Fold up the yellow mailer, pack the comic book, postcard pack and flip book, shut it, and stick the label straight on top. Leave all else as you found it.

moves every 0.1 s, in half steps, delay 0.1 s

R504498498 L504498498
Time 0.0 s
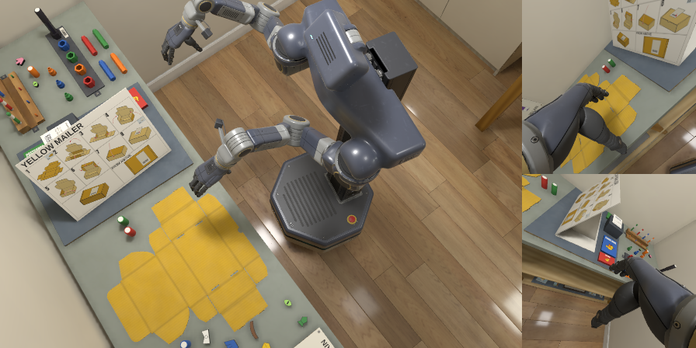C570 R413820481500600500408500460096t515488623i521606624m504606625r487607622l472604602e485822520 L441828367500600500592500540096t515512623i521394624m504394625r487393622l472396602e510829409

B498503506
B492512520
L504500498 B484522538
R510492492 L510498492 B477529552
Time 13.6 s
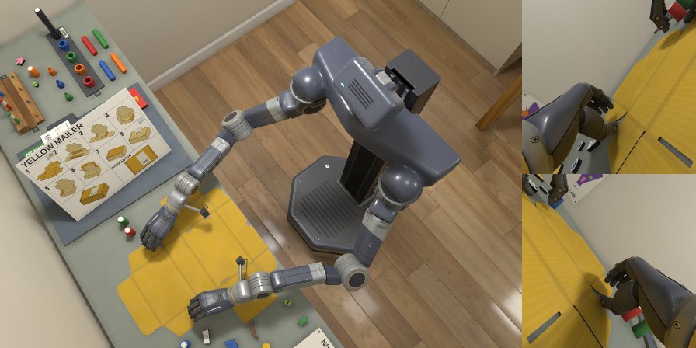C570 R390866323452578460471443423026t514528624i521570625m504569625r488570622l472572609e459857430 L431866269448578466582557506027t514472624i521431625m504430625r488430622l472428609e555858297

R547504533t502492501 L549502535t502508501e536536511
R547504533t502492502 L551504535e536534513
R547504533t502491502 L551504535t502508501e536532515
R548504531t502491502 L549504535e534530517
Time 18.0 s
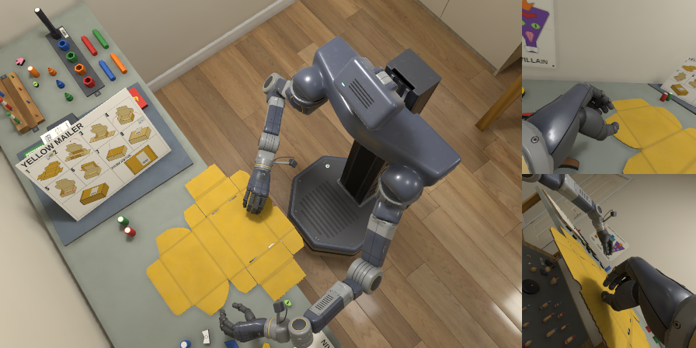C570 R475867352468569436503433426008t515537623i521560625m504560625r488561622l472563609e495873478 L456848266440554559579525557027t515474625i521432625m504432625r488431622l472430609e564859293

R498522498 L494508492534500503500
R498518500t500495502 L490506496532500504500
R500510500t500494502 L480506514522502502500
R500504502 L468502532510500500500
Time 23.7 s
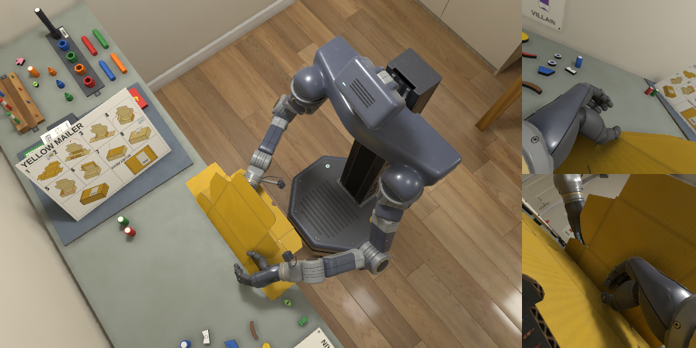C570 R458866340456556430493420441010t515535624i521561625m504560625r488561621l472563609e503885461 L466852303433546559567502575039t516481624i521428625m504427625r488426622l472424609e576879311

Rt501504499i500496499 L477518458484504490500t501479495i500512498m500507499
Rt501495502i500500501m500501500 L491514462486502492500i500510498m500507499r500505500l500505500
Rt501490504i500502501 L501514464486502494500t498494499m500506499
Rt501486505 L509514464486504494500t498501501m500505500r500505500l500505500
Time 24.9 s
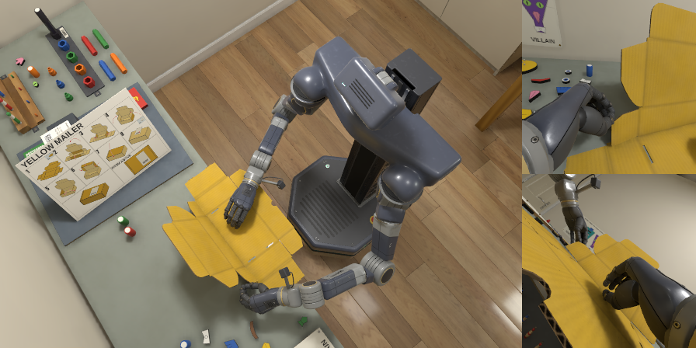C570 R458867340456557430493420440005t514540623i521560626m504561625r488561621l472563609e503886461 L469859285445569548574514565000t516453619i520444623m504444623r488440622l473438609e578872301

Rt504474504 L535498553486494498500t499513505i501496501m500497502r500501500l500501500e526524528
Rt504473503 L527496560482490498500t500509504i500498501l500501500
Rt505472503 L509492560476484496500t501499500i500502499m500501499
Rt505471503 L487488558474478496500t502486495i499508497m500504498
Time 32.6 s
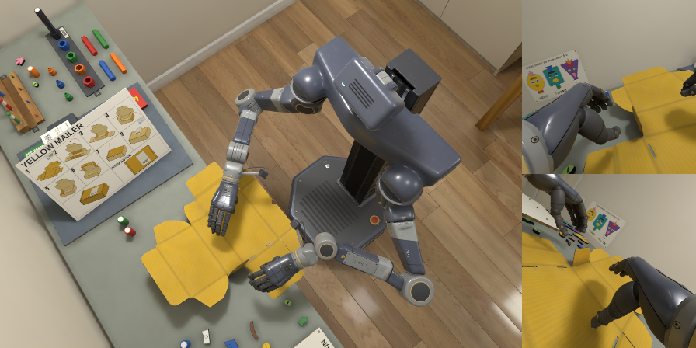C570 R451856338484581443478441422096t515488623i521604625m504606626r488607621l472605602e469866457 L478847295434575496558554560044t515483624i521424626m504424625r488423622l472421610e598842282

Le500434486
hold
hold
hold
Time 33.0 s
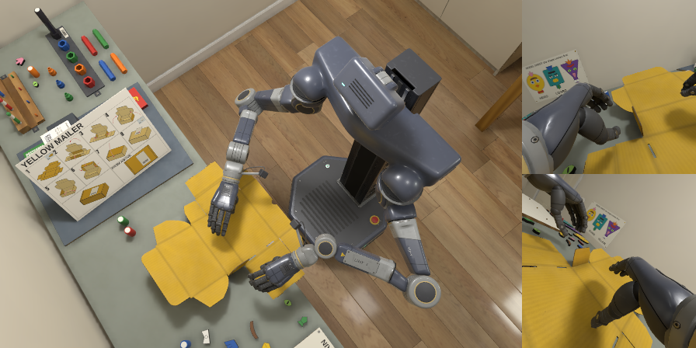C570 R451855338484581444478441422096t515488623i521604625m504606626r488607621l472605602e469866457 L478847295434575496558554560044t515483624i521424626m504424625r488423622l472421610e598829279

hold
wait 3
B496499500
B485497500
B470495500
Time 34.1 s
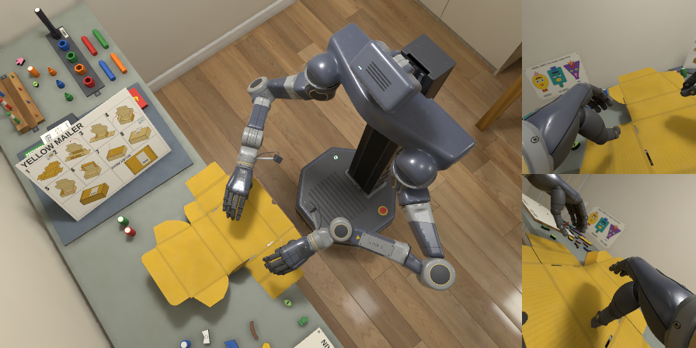C570 R465854353484581443479441422096t515488623i521604625m504606626r488607621l472605602e480866469 L491845309434575496558555560044t515483624i521424626m504424625r488423622l472421610e610829291

hold
hold
hold
hold
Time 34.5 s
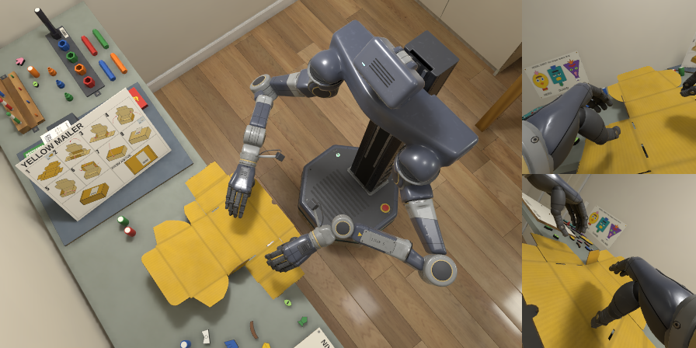C570 R465856353484581444478442422096t515488623i521604625m504606626r488607621l472605602e483866472 L491847309434575496559554560044t515483624i521424626m504424625r488423622l472421610e612829294

hold
hold
hold
hold
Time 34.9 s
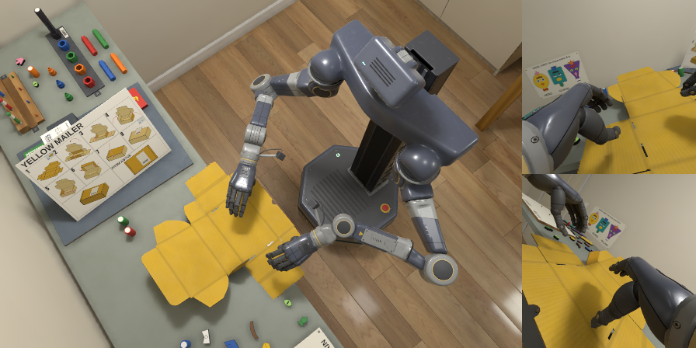C570 R465855354484581443478441422096t515488623i521604625m504606626r488607621l472605602e483866472 L492846310434575496558554560044t515483624i521424626m504424625r488423622l472421610e612829294

hold
hold
hold
hold
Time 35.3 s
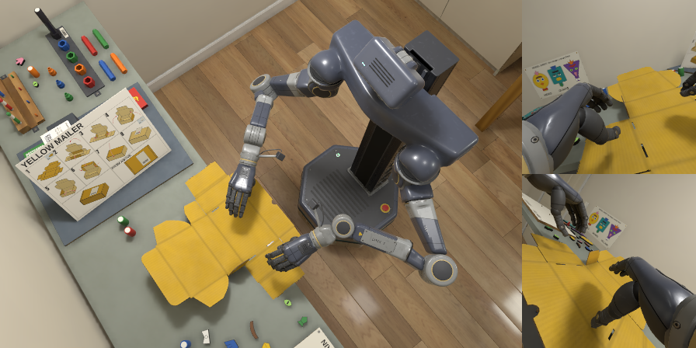C570 R465855354484581444478441422096t515488623i521604625m504606626r488607621l472605602e483866472 L492847310434575496559554560044t515483624i521424626m504424625r488423622l472421610e612829294

hold
R496500496506494500500 L506500502498502500500
R490500490514488498500 L514500504496504502500
R484500484520482498500 L526502508494508502500
R482502480526478500500 L538504511492512502500
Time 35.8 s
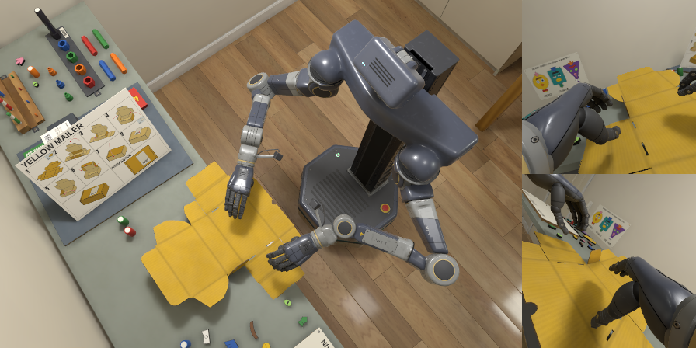C570 R464856353487584447481446418096t515488623i521604625m504606626r488607621l472605602e479861472 L493847310434575496559555559044t515483624i521424626m504424625r488423622l472421610e614829294

R480502480526474500500 L548508517488516504500
R480502480526474500500 L554512523486518506500e576514531
R480502480526474500500 L552516531486520506500e575520537
R482504478526472500500 L547522539486520506500e565536543
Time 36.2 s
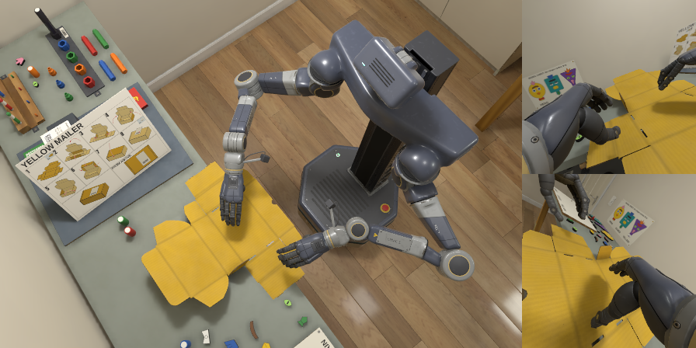C570 R460857349496593463497463407096t515488623i521604625m504606626r488607621l472605602e469846464 L503849313431572497563562547044t515483624i521424626m504424625r488423622l472421610e628832299

R482506480524472500500 L537528549486518508500e551554547
R484510482524472502500 L527534560488516508500e533568552
R486514484520470504500 L517536566490516508500
R486518486518468504500 L511534568492514508500
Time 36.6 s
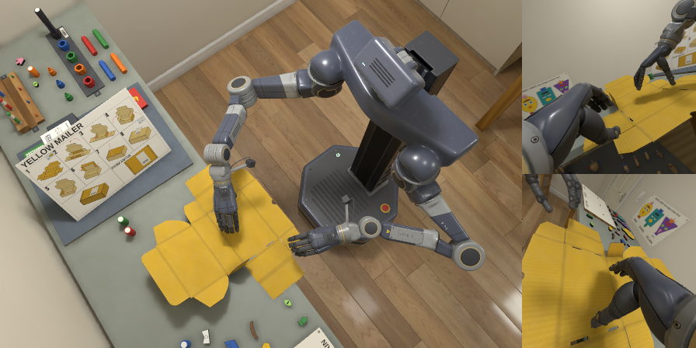C570 R456859345502598482518481403096t515488623i521604625m504606626r488607621l472605602e464836451 L511855324427568499564570532044t515483624i521424626m504424625r488423622l472421610e640844310

R486520488516466506500 L503534560494512506500
R488520490514466506500 L495534552494510504500
R492524492512470506500 L487534536496508504500
R492524492510476506500 L478532524498504502500
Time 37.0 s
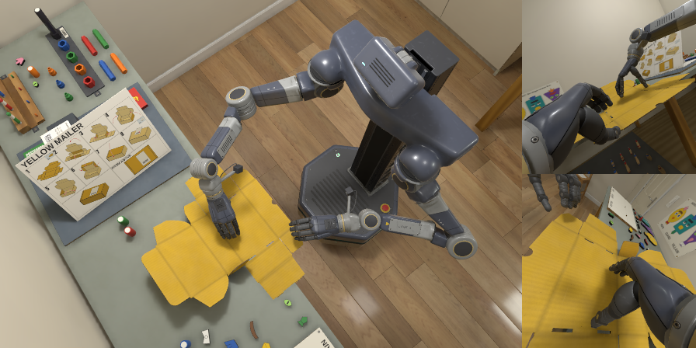C570 R453863342502600495542494409096t515488623i521604625m504606626r488607621l472605602e464831437 L511862337423564502563575522044t515483624i521424626m504424625r488423622l472421610e642859322

R496522496506486504500 L472530516
R500520500502494502500 L470528512500502500500
R500518504 L478520508
R500520504 L486510504
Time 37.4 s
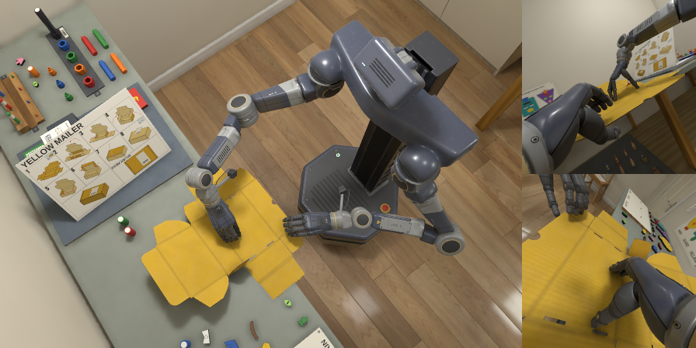C570 R451868341500600499553499415096t515488623i521604625m504606625r488607621l472605602e466830430 L505869341423563504563575520044t515483624i521424626m504424625r488423622l472421610e637868326

L494504500
R502518502m500499501
hold
hold
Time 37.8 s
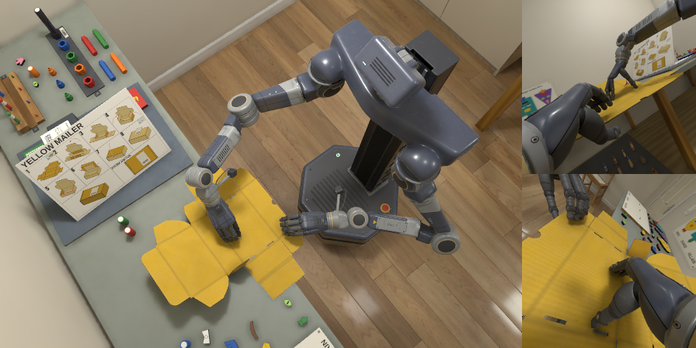C570 R451868341501600497553497415096t515487623i521604625m504607624r488607621l472605602e466831431 L503870341423563504563575520044t515483624i521424626m504424625r488423622l472421610e635869326

hold
hold
hold
Rm500499502
Rt500502501
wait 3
L486498496
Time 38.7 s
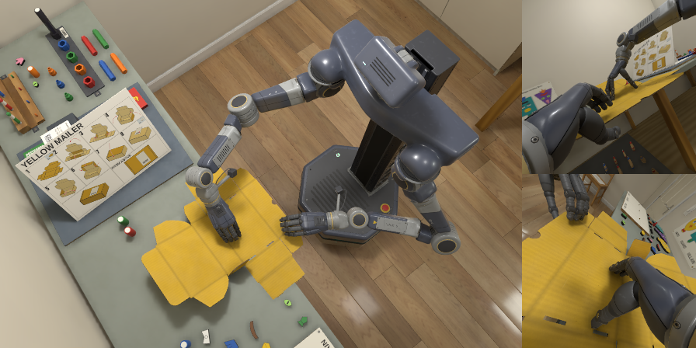C570 R452868341501600497553497415096t515487623i521604625m504606625r488607621l472605602e466831431 L503870341423563504563575520044t515483624i521424626m504424625r488423622l472421610e635869326

L474494494
R500518502 L468484494500498496500
L470472494500496490500
L476460496502492480500
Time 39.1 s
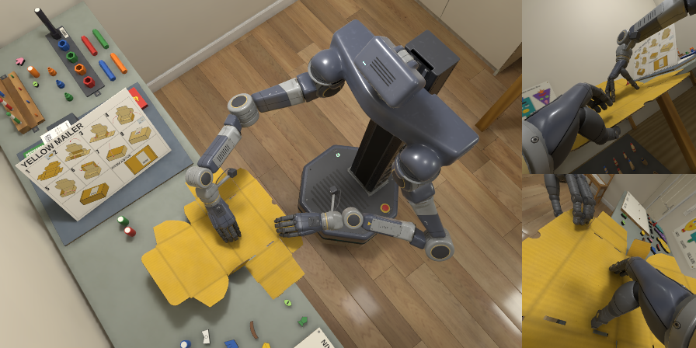C570 R451868341501600497553497415096t515488623i521604625m504606625r488607621l472605602e466831431 L498868340424565503564574520045t515484624i521424626m504424625r488423622l472421610e628868320

L482452494506488470500e410400393
L480454492507488466500t500494500e401386405
L474460488507488466500t501492500e403388429
Rt500503501 L468468482507488466500t501490500
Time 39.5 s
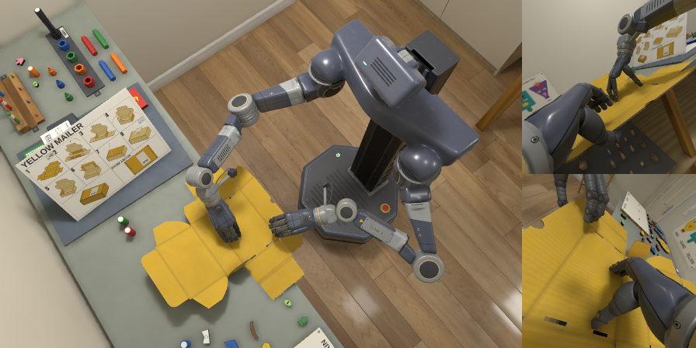C570 R452868341500600497553497415096t515487623i521604625m504606625r488607621l472605602e466831431 L495860338440580501577557528051t514490624i521424626m504424625r488423622l472421610e611849300

L462474477509488466500t502488500
Rt500503501 L460480473511486466500t503488500
Rm500500501 L458484469512486468500t503488500
Rt500503501 L453492461512484470500t503487500
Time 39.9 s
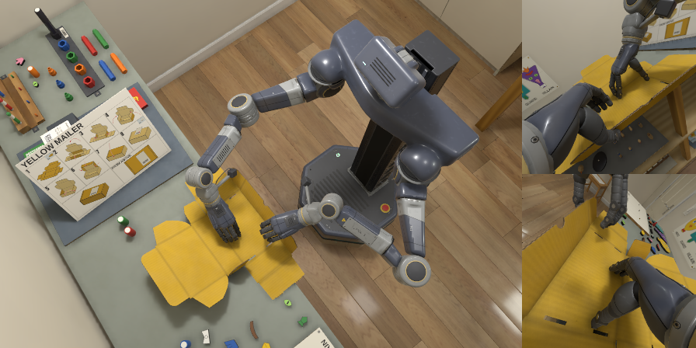C570 R451868341501600497553497415096t515487623i521604625m504606625r488607621l472605602e466831431 L488855334463593503586533539049t513487625i521424626m504424625r488423622l472421610e593829293

L449500453512484474500t504486499e446460505
L451514451510484482500e458480507
L457526453506486490500t503487499e466498509
Rm502499501 L467536458502490496500t503488498
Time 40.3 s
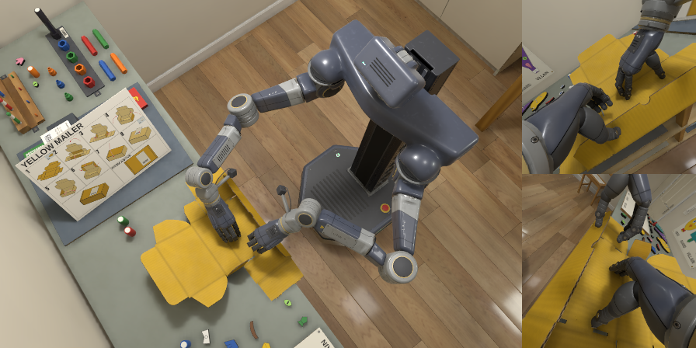C570 R451868341500600497553497415096t515488623i521604625m503607625r488607621l472605602e466831431 L479857325479597508585515550045t515484625i521424626m504424625r488423622l472421610e581821294

L475540464500492498500
L486534474t501488498
Rt501501500m503498501 L492534482498496500500t499484498
L496532484t498482498
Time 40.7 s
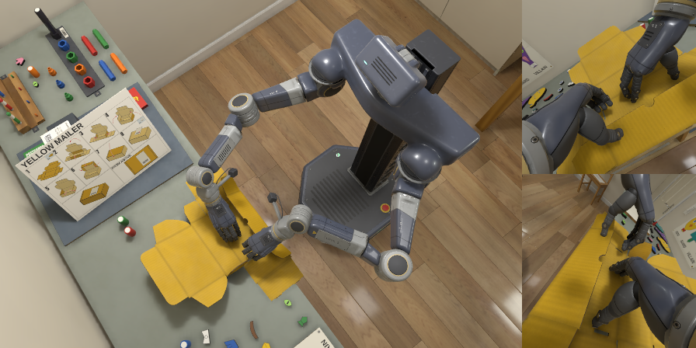C570 R452868341500600497553498415096t513489623i521604625m502608625r488607621l472605602e466831431 L475860321480598508584512553050t519488625i521424626m504424625r488423622l472421610e577822295

Rm504497501 L500526486496498504500t497481498
Rt503501501m503496502 L514508490496498508500t497480498
Rt503501501m503496502 L530492494496500512500t496489499i500501500r500503500l500502500
Rm502495502 L554486491496502518500t496493499i500503500m500501500r500506500l500506500e572510487
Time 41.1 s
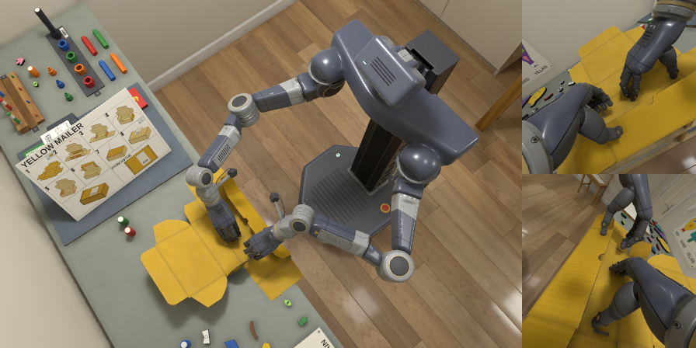C570 R451868341500600497553497415096t515488623i521604625m504609625r488607621l472605602e466832431 L477859322479597509584514553043t519481624i521424626m504424625r488423622l472421610e579823295

Rt501500500 L576488493498502520500t496501500m500503500r500503500l500502500
L588502489500502520500t498498500m500501500r500504500l500504500
Rm501495501 L588514481500500520500t499494500i500502500m500501500
Rt500501500 L574520477500496518500i500502499e610550518
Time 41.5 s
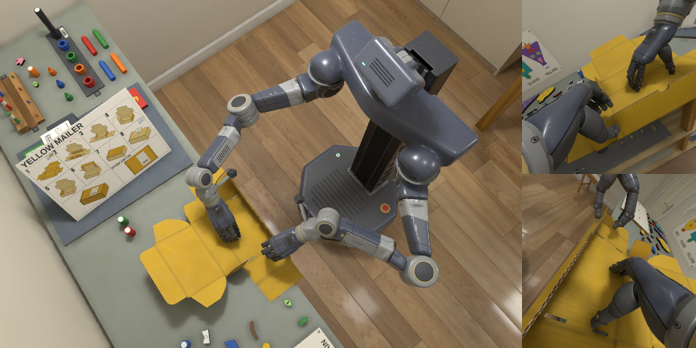C570 R451868341500600497553497415096t516488623i521604625m505608625r488607621l472605602e466831431 L492858320465593509582526552037t516479624i521426626m504425625r488428622l472426610e597827293

Rm501494501 L554520477500492514500t500492499i500504499m500502500r500499500l501500500e582538521
Rm501495502 L522514480t499503500i500501500m500503500e540518511
L494506480502498500500e498502502
Rm502494502 L468502474504500494500t499506501e472486490
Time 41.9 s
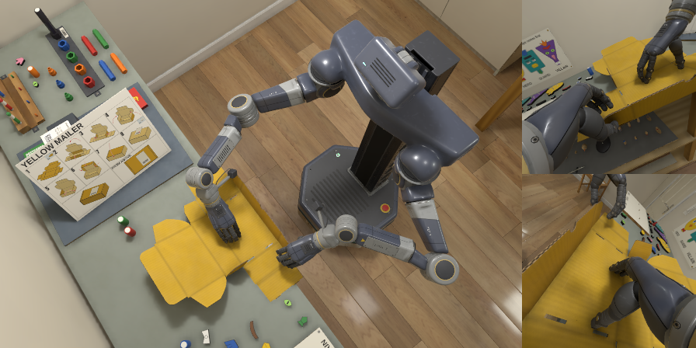C570 R451868341500600497553497415096t515487622i521604625m504607625r488607621l472605602e466831431 L500861315457590507577532555030t516474624i521429625m504427625r488428622l473426610e615836296

Rt501503500 L452500473506502494500t500504500e454476487
Rt501503501 L444500481510504494500t500502500
Rt500504501 L440498495512504496500
Rt501506502 L440498513510502496500t500498500
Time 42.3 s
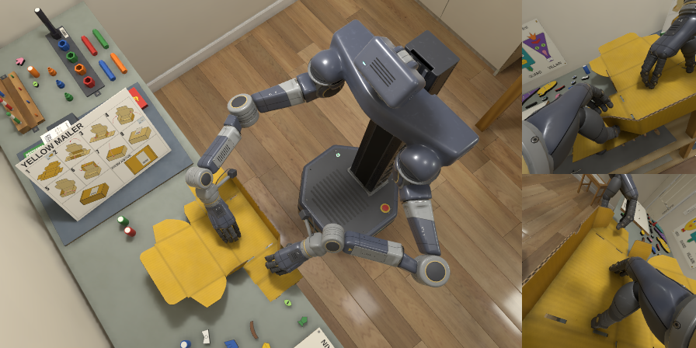C570 R451868341501600497553497415096t515487622i521604625m504607625r488607621l472605602e466831431 L490861310462591514580525555037t515481624i521429625m504428625r488428622l473426610e607832294

Rm501493502 L444500527506502494500
Rt501507502 L455500541506502490500t501496500e432480499
L465502551506502484500e432470501
Rt500506501 L477504556506502476500t502496500
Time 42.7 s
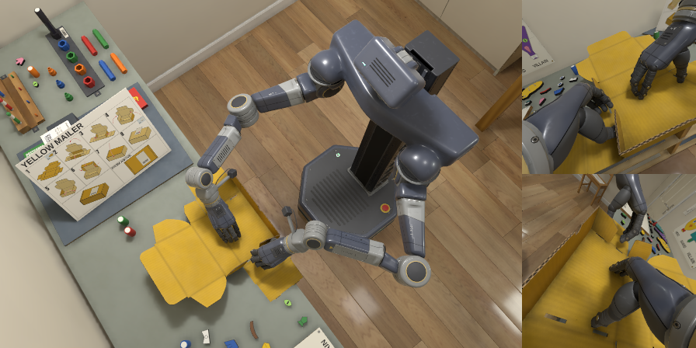C570 R451868341500600497553497415096t515488623i521604625m504607625r488607621l472605602e466831431 L479861317468593520582516555036t514479624i521429625m504428625r488428622l473426610e593829293

Rt500504501m501492503 L487508560508500472500
Rt500504500 L503512558508498472500
L515516554506498474500
L519514538504498482500t502501501
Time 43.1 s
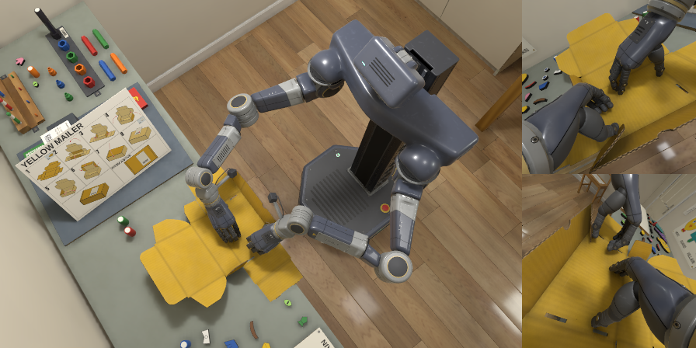C570 R451868341501600497553497415096t515489623i521604625m504608626r488607621l472605602e466831431 L479864330488596525583497555032t515475624i521429625m504428625r488428622l473426610e578823295

Rm501491502 L514510522502498490500t501502501
Rm501490502 L504500504500500500500t501505501e500496500
L494490490500502508500t501508501e512498496
L488474468498506516500t501508501e528506492
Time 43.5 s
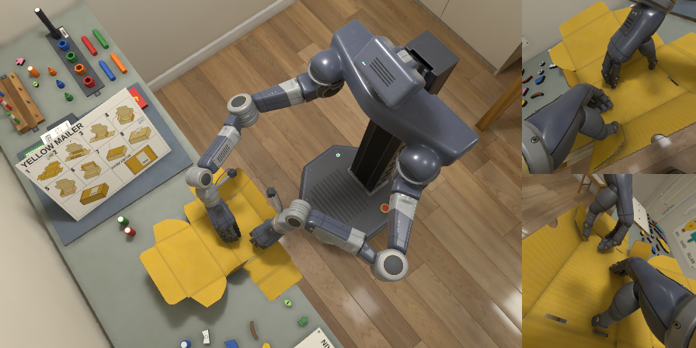C570 R451868341501600497553497415096t515490622i521604625m504607626r488607621l472605602e466831431 L481864333492596526583492555031t516475624i521429625m504428625r488428622l473426610e575821296

L491460450496510522500e540506489
L511458444496514518500t499503500e554500487
Rm502490501 L533462447494516510500t499500499
L533466457492516504500t499498499
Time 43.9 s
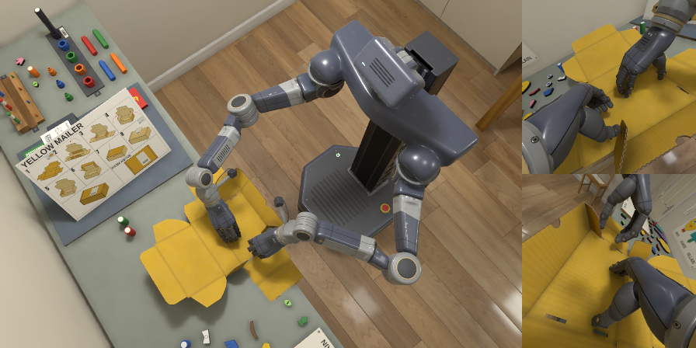C570 R451868341501600497553497415096t515490622i521604625m504607626r488607621l472605602e466831431 L481856323482595525587504548037t516480625i521429625m504428625r488428622l473426610e584821294

L524470472490518500500t499500500i500498500m500498500r500498500l500498500
L506464484488522494500
L494458496488526490500t500502500i500497500m500498500r500498500l500497500
L488464504490522492500
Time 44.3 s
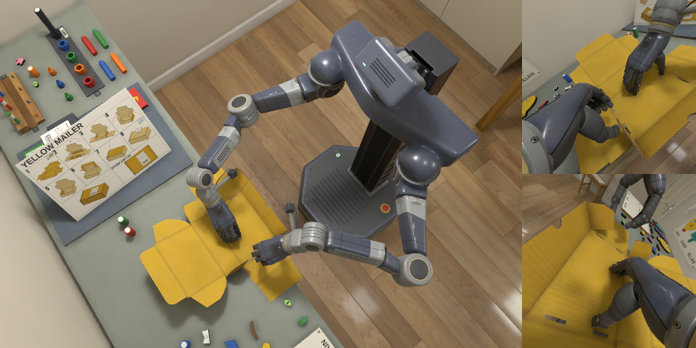C570 R452868340500600497553498415096t515489622i521604625m504606625r488607621l472605602e466831431 L485850317486597520593506537038t515480625i521427625m504427625r488426622l473425610e590819292

L488474506492516494500i500499500
L494486504
L498496502
L500500500500500500500
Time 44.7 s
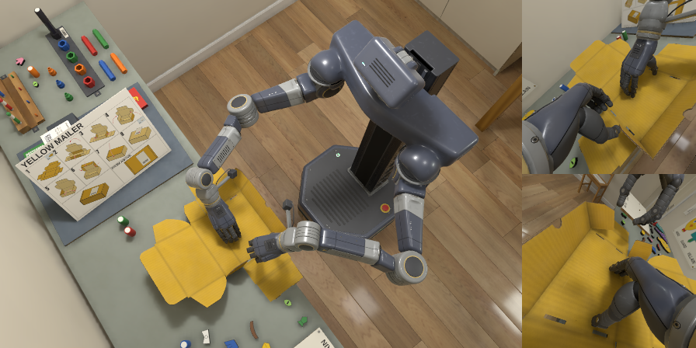C570 R452868340500600497553498415096t515490622i521604625m504607625r488607621l472605602e466831431 L483844317492598516597504524040t515481624i521426625m504426625r488425622l473423610e585815293

hold
hold
hold
Rm501490503
hold
hold
hold
hold
hold
Rm502490502
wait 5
Rm501490501
hold
hold
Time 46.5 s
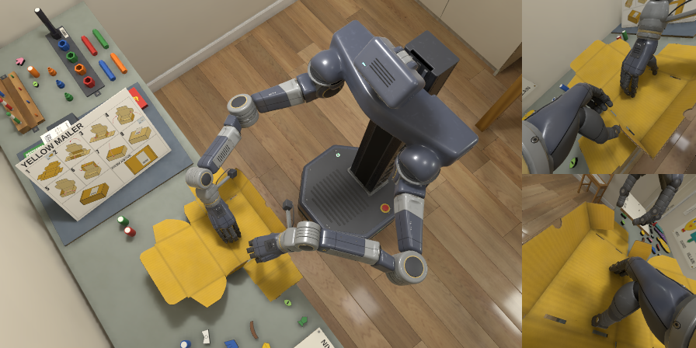C570 R451868340500600497553497415096t515490622i521604625m504607626r488607621l472605602e466831431 L483844317493598516597503524040t515481624i521426625m504426625r488425622l473423610e585815293

hold
R500508508t500506502i500498501m502486501r500496500l500497502 L494498504498508500500t500502500i500499500m500498500r500498500l500498500e490496502
R500494508t500505501i500499500m502487501r500498500l500498501 L488496506496516498500t500504500i500496500m500495500r500495500l500496500e482492504
R498466508e496470494 L482496510494520498500t500504500
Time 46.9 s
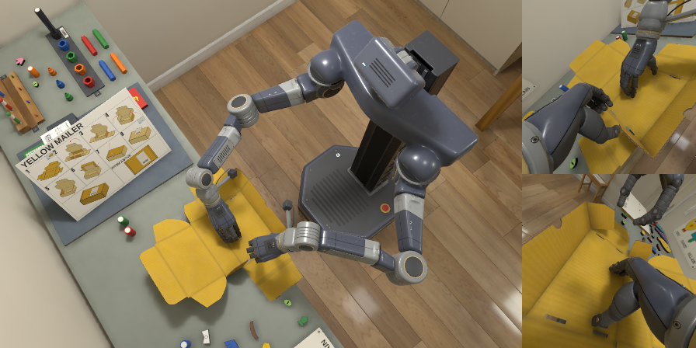C570 R452868341500600498553498415096t515491623i521604625m504605625r488606621l472604602e466831431 L483844317493599515597504522040t515481624i521425625m504426625r488425622l473423610e585815293

R498438508t500500501i500499500m500493500r500498500l500499501 L480496512494524498500t500504500i500496500l500497500
R496416510502504500500t500498501m499504500 L482494512494526500500t500504500i500496500m500496500r500496500l500496500
R492416514502508500500t500499501i500497501m498506500r500496500l500499500 L484498512494526500500
R486432516500514500500i500498500l500499501 L482498512494524500500t500505500i500495500m500495500r500495500l500495499
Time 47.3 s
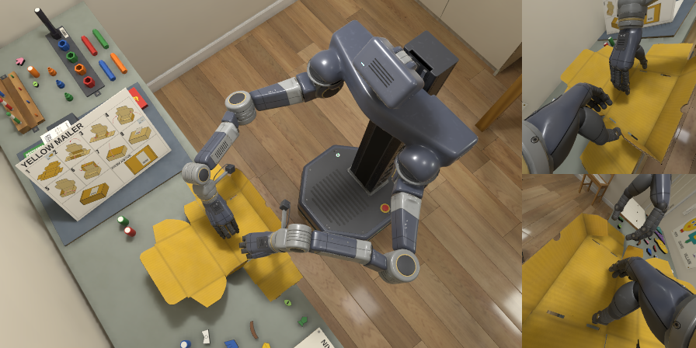C570 R451857342500600500552500415089t515493624i521602625m505593626r488603621l472601604e465824431 L478843319497599512600503505050t515486624i521421625m504421625r488420622l473418610e580814295

R480456520498522498500t500503500i500496500m499501499r500496500 L482500510492524498500i500497500m500497500
R474474524498530496500t500506501i500498500m500498499l500498501e490490532 L482500512492526498500t500505500i500495500m500495500r500495500l501498500
R472486526498532496500t499502500i500497500r500496500l500501499e491494538 L482500512494526500500i500497500m500497500r500497500l500497500
R474494526496532496500t500504500i500497500m500499500l500497502 L484504512496526500500t500505500i500495500m500495500r500495500l500496500
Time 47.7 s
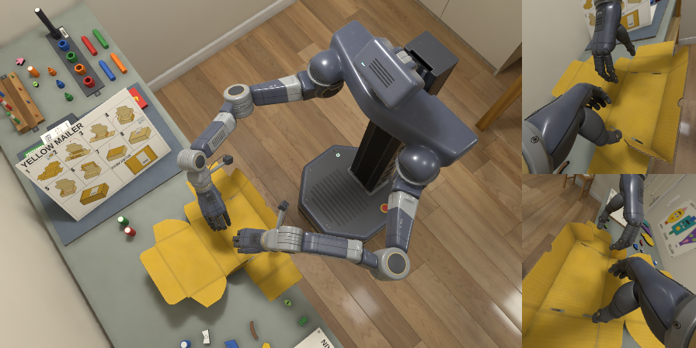C570 R446846346502600499538499407087t516496625i521598625m504598625r488599621l472600605e463819435 L474844321500600507599501485059t515490624i521416625m504416625r488415622l473414609e573815297

R474498524496534498500t500512501i500492501m500497500r500496500l500496502 L484508512494526500500i500497500m500497500r500497500
R474498524498534498500t500503500i500497500m500496501 L486512514494524500500t500506500i500495500m500495500r500495500l500495498
R474500526498534496500t500501500m500498500r500495500l501495502 L490516514496524500500t500503500r500497500l500497499
R474500526496534496500t500509500i500494500m500496500 L490518512498524500500t500506500i500494500m500494500r500495500l500495498e480508510
